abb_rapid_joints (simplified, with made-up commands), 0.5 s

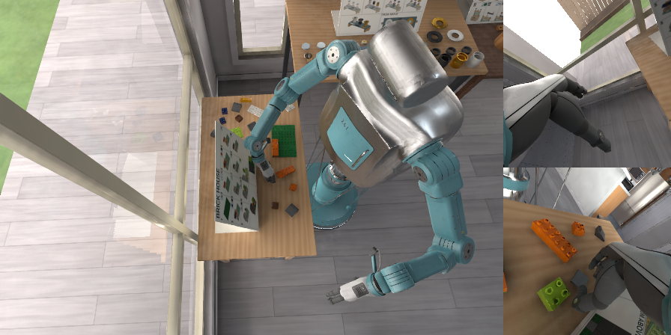R joints 28 25 -47 70 73 -61 -79, 387 -130 16, 0 -1 -100, -8 100 -1, 25, tips 17 19 106, 17 74 107, 7 43 74. L joints -7 51 22 120 51 -78 10, 399 439 282, 0 0 -100, -100 0 0, 96, tips 15 12 123, 21 -106 124, 4 -106 125. Torso joints 402. Base. Camera 648 279 1332, -15 -34 -93, -89 45 -2
T_ROB_R: MoveAbsJ [27.8,24.9,-47.1,70.2,73.3,-61.5,-79.0], v10, fine, tool0;
T_ROB_R: g_MoveTo 24.8;
T_ROB_R: Set_thumb [16.5,19.0,106.0];
T_ROB_R: Set_index [16.7,74.3,107.4];
T_ROB_R: Set_middle [6.5,43.1,73.9];
T_ROB_L: MoveAbsJ [-6.9,50.7,22.0,119.6,51.1,-77.7,10.3], v10, fine, tool0;
T_ROB_L: g_MoveTo 96.0;
T_ROB_L: Set_thumb [15.2,12.0,123.1];
T_ROB_L: Set_index [21.2,-105.6,124.2];
T_ROB_L: Set_middle [4.1,-106.2,125.3];
Set_torso [402.2];
Set_base [0.0,0.0,0.0];

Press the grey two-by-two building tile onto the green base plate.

T_ROB_R: MoveAbsJ [28.1,22.2,-47.1,63.5,74.2,-59.7,-83.9], v60, fine, tool0;
T_ROB_R: g_MoveTo 22.7;
T_ROB_R: Set_thumb [16.5,21.0,106.0];
T_ROB_R: Set_index [16.7,71.3,107.4];
T_ROB_R: Set_middle [6.5,43.2,74.1];
T_ROB_L: MoveAbsJ [-6.8,50.7,21.8,119.5,51.1,-77.7,10.3], v10, fine, tool0;
